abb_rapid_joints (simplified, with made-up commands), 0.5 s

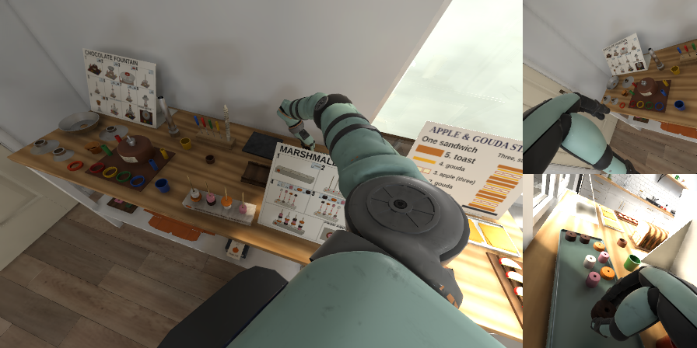R joints 77 61 -122 40 -100 106 -40, 419 -611 69, 1 -31 -95, -100 -2 0, 21, tips 13 22 104, 17 55 105, 4 55 105. L joints 136 74 -81 112 135 -107 103, 414 145 519, 0 0 -100, -100 0 0, 81, tips 13 10 103, 18 -89 104, 3 -90 105. Torso joints 264. Base. Head -39 47. Camera 108 -52 606, 46 -43 -78, -62 -78 6
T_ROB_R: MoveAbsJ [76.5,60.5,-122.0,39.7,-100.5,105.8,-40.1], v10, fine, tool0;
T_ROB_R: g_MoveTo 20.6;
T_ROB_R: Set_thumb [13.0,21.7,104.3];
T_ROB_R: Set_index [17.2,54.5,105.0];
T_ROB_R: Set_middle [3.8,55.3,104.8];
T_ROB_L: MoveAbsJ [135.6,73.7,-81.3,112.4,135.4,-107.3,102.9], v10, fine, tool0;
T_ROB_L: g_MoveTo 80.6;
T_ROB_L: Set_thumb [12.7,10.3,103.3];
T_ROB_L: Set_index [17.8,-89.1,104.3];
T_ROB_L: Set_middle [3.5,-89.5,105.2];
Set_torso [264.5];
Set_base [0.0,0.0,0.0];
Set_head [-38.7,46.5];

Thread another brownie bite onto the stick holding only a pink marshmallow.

T_ROB_R: MoveAbsJ [87.8,56.7,-123.1,54.9,-104.8,109.5,-30.9], v300, fine, tool0;
T_ROB_R: g_MoveTo 6.0;
T_ROB_R: Set_thumb [13.8,31.5,102.0];
T_ROB_R: Set_index [17.0,48.3,103.4];
T_ROB_R: Set_middle [3.9,52.3,103.4];
T_ROB_L: MoveAbsJ [135.7,73.7,-81.3,112.5,135.5,-107.3,102.9], v10, fine, tool0;
Set_base [-0.1,-0.2,0.0];
